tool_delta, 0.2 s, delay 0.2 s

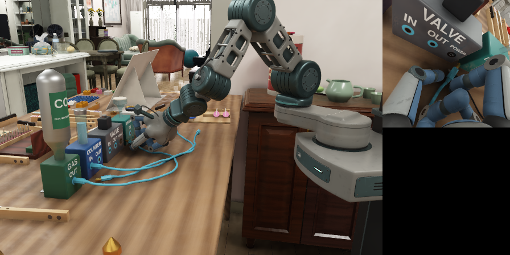R -165 361 989, -66 65 39, 50 -1 87, 21, tips 0 -19 158, 21 0 125, 0 21 157, 23 0 99. Base. Camera 380, 0 29 96, 100 0 0

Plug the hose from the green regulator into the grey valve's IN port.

R500500500500500500481t500509500i500500500m500490500r500500499 B500500500
